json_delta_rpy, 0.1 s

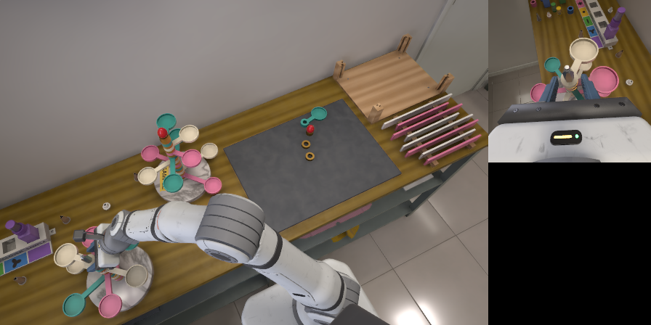R 435 532 253, 14 70 -71, 98 -19 1, 45. Base. Camera 33 199 1193, 46 -17 -87, -42 -91 -5

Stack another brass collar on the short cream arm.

{"arm": {"position": {"x": -2.0, "y": -14.3, "z": 6.9}}}
